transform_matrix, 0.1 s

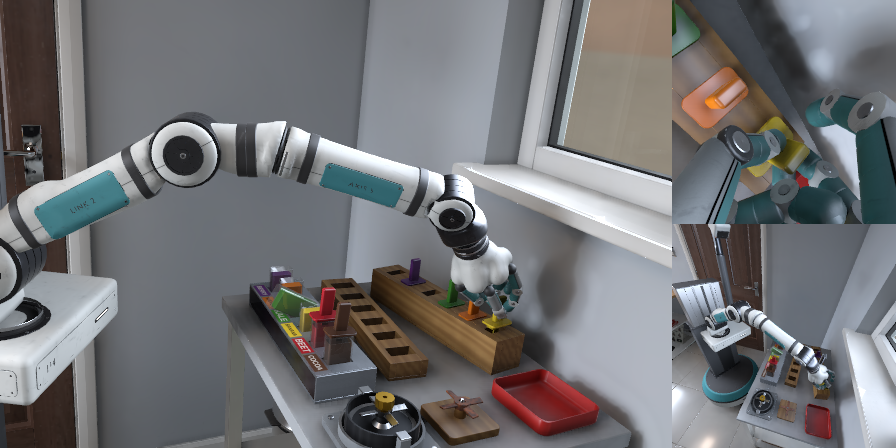R 878 164 114, 48 36 -80, 60 -80 0, 9, tips 0 -11 147, 37 -12 147, 8 10 148, -8 11 148, 20 7 93. Base. Camera 627 -880 559, -5 95 -30, 99 7 8
matrix: 0.638 0.602 0.480 0.878 0.481 -0.799 0.361 0.164 0.601 0.000 -0.799 0.114; gripper: 0.009; thumb: 0.000 -0.011 0.147; index: 0.037 -0.012 0.147; middle: 0.008 0.010 0.148; ring: -0.008 0.011 0.148; little: 0.020 0.007 0.093
base: 0.000 0.000 0.000

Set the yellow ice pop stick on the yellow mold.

matrix: 0.640 0.600 0.479 0.878 0.479 -0.800 0.361 0.164 0.600 -0.002 -0.800 0.158; gripper: 0.000; thumb: 0.000 -0.004 0.143; index: 0.038 -0.012 0.147; middle: 0.005 0.005 0.144; ring: -0.004 0.005 0.144; little: 0.020 0.006 0.094
